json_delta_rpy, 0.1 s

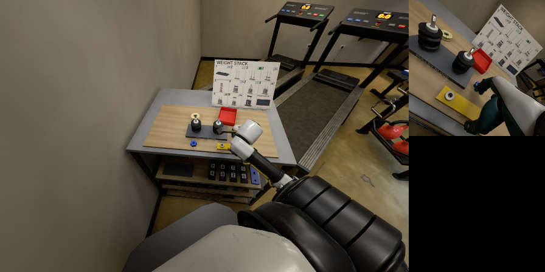R 368 -386 948, 0 0 -100, 83 -56 0, 71, tips 15 4 124, 24 90 126, 7 90 125, -10 41 66, -21 39 60. Base. Head -28 49. Camera 62 -42 1506, 57 -31 -76, -47 -88 0

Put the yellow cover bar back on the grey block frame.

{}
